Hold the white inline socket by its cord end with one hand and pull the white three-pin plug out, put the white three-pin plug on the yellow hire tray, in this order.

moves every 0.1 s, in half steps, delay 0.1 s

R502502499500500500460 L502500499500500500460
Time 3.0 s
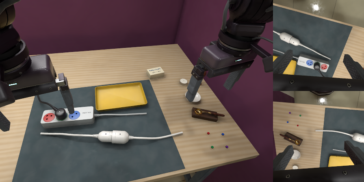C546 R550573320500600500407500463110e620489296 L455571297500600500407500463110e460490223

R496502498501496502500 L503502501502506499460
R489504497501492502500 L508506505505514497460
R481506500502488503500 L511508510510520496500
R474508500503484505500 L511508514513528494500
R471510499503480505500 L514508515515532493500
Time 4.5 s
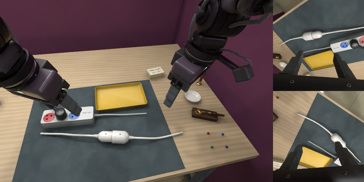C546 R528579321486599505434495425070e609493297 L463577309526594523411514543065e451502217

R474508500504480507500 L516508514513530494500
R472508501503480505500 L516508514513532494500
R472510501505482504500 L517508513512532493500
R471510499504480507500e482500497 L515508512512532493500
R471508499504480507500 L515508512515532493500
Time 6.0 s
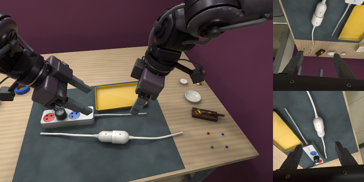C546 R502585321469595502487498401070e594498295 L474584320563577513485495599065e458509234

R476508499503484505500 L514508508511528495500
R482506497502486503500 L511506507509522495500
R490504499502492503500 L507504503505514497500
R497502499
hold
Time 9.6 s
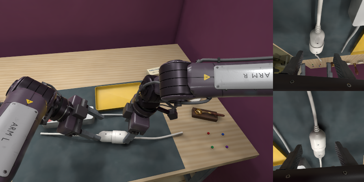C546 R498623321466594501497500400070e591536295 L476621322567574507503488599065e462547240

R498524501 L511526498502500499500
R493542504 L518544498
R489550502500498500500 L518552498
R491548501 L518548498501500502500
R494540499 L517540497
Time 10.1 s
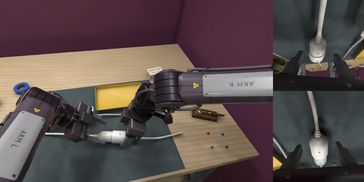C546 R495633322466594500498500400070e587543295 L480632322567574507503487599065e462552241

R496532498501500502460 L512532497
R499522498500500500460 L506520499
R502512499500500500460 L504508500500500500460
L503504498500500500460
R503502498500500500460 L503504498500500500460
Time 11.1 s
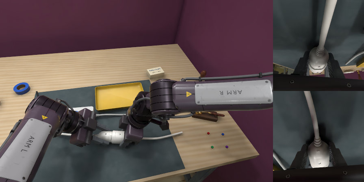C546 R494638321466594501497500400043e586546296 L481637322568573508503487599036e462556241

L503502498501502502490
hold
hold
L502502496500500500500
hold
hold
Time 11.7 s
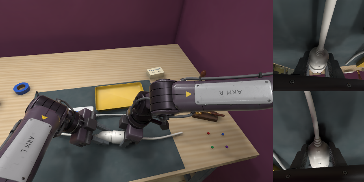C546 R495638321466594501498500400043e586546296 L481637322567573508503487599036e462556241

L496502498
L489502497
L482500497
L476500499
L471502499
L467502499
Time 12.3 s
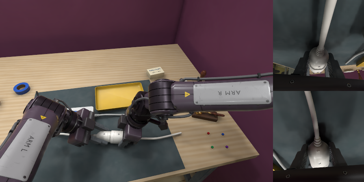C546 R493638321465594501498500400043e585546295 L480637322569572507504487599036e463557242

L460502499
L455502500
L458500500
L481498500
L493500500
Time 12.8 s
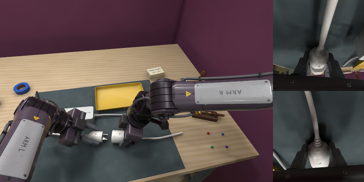C546 R495638322466594501497500400043e586546296 L472637322568573507503487599036e463558243

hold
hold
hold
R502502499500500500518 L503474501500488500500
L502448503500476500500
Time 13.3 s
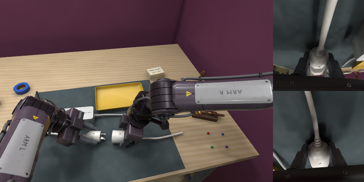C546 R495638322466594501497500400043e586546296 L471635323567573510499487599037e462557242

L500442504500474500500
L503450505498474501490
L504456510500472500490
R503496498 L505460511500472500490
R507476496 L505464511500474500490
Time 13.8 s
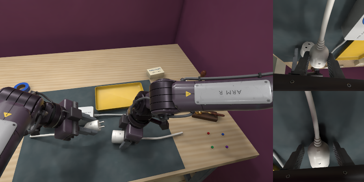C546 R495638322466594501497500400061e586546296 L471621325562574527473488595036e454550230

R516454495e515466498 L507468515500476500490
R530444491e531456500 L509474518500474500500
R543442485e546454502 L512476523500474500500
R559444482e561454504 L514480531500472500500
R572450479e573456504 L519484542500470500500
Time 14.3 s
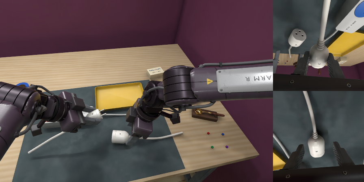C546 R504623319466594501497500400061e598534296 L473614332553574542450488586036e451550225

R581456476 L526490554500468500500
R585460474 L532492567501466502500
R586462472 L536496577501466502500
R581464476 L537502583500466500500
R552480485 L538510585500466500500
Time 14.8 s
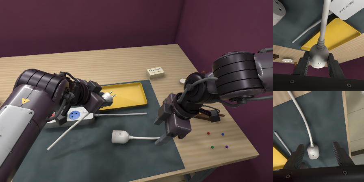C546 R526611312465594501497500400061e622525296 L481612351538574556425489565036e457552236

R517496494e510492494 L537518583501468502500
L533530576501468502500
L529540567503470501500
L526542557503476501500
L521540546500480500500
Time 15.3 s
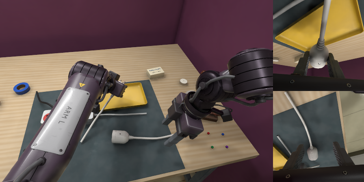C546 R528611312466594501497500400061e623524295 L489621372520574565410488542036e473559251

L513524525500488500500
L504510507501496502500
hold
L501500494
hold
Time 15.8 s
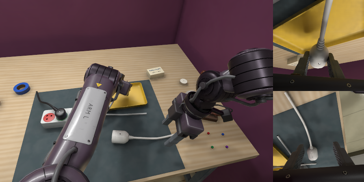C546 R528611312466594501497500400061e623524295 L491624375516574566408488537036e477562254

hold
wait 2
L499500498
L496500498
hold
hold
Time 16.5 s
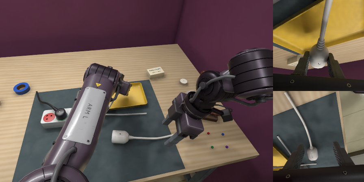C546 R528611312466594501497500400061e623524295 L490624375517574565408488537036e477562254

hold
R501500497 L501524497492500503500
L501548497487500506500
L503550498491500505500
L502540496
L500526496
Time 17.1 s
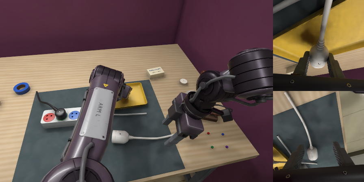C546 R528611312466594501497500400061e623524295 L491633375515578560408488538036e484566258

L500518496
R501502497 L498512497
hold
hold
hold
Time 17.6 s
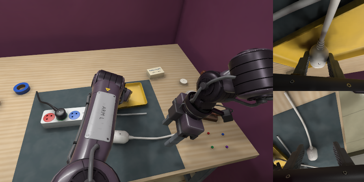C546 R528611312466594501497500400061e623524295 L491635375514578560408488538036e485567259

L501500497500500500500
hold
hold
hold
L501500497500500500500
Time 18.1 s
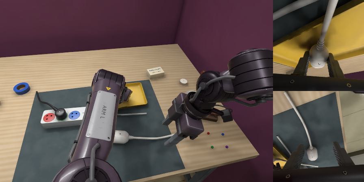C546 R528611312466594501497500400061e623524295 L491635375514579560408487538036e486567259

hold
hold
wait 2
L501502497502500499514
hold
hold
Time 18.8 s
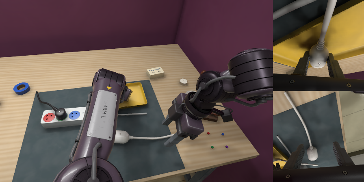C546 R528611312466594501497500400061e623524295 L491635375514579560408487538036e486567259

hold
hold
hold
L500486496502498499500
L500466493
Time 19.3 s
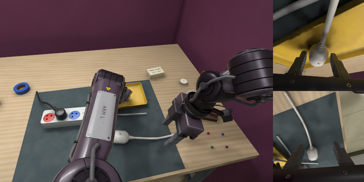C546 R528611312466594501497500400061e623524295 L491635375514579560408488538050e485566258

L501444483
L505424466
L506422456
L507440454
L508456455
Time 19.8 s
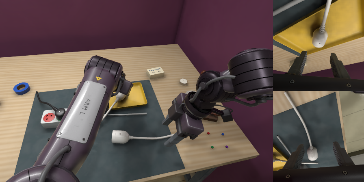C546 R528611311466594501497500400061e624524295 L491617368514578561408487537050e472556250

L506460456e467472469
L505470466
L503488482
hold
hold
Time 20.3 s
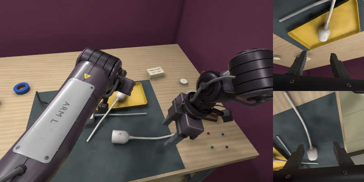C546 R528611311466594501497500400061e623524295 L493610360514578561408488537050e466552245

hold
hold
hold
hold
hold
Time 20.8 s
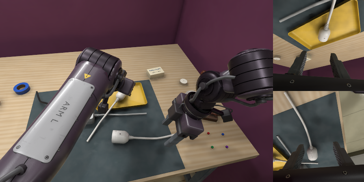C546 R528611312466594501497500400061e623524295 L493610360514578560408488537050e466552245

hold
hold
hold
hold
hold
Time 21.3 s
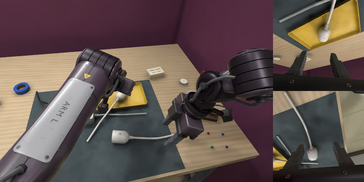C546 R528611312466594501497500400061e623524295 L493610360514578560408488537050e466552245

done
